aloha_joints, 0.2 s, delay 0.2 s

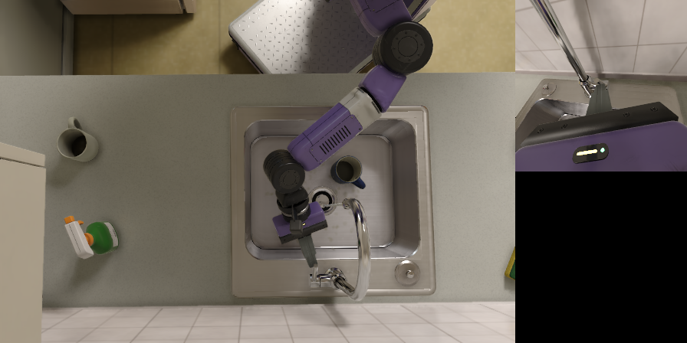R joints -87 84 99 87 -28 -70 93, 771 612 1031, 27 77 -58, 94 -33 0, 0. Torso joints 469. Camera 808 434 2159, -7 -6 -100, -77 64 1
[-1.519, 1.461, 1.727, 1.514, -0.496, -1.215, 1.629, 0.00, 0.469]

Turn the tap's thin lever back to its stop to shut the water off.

[-1.475, 1.424, 1.648, 1.398, -0.488, -1.184, 1.727, 0.00, 0.469]
